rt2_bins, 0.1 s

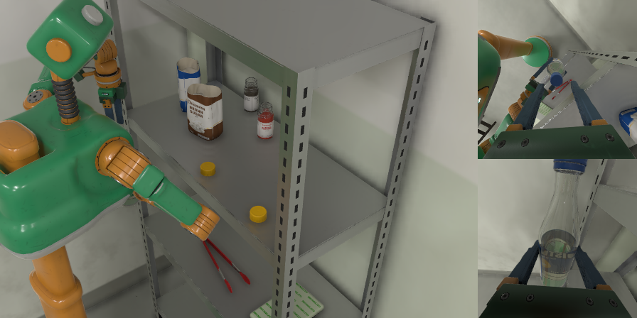R 238 130 929, 19 93 -31, 98 -20 1, 64. L 240 124 1101, 1 1 -100, 79 62 1, 56. Camera -415 -979 1908, 58 56 -60, 69 -72 -1

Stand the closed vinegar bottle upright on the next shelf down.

0 128 127 121 128 128 128 83 128 129 120 128 128 128 78
